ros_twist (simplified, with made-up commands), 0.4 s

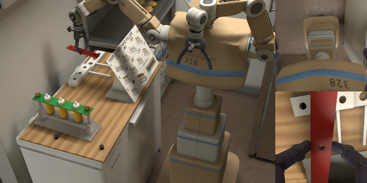R 51 -731 233, 0 0 -100, -98 20 0, 26, tips 0 -21 146, 0 21 146. L 285 -10 434, 0 0 -100, 0 -100 0, 126, tips 0 75 146, 0 -74 147. Base. Camera 1638 288 1390, -72 -31 -63, -36 93 -5

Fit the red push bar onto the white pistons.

right_twist: {linear: {x: 0.025, y: -0.021, z: 0.031}, angular: {x: 0.00, y: 0.01, z: 0.29}}
right_gripper: {position: 0.011}
right_thumb: {thumb_x: 0.000, thumb_y: 0.000, thumb_z: 0.000}
right_index: {index_x: 0.000, index_y: 0.000, index_z: 0.000}
left_twist: {linear: {x: 0.000, y: 0.000, z: 0.000}, angular: {x: 0.00, y: 0.00, z: 0.00}}
left_gripper: {position: 0.126}
left_thumb: {thumb_x: 0.000, thumb_y: 0.000, thumb_z: 0.000}
left_index: {index_x: 0.000, index_y: 0.000, index_z: 0.000}
cmd_vel: {linear: {x: 0.000, y: 0.000}, angular: {z: 0.000}}
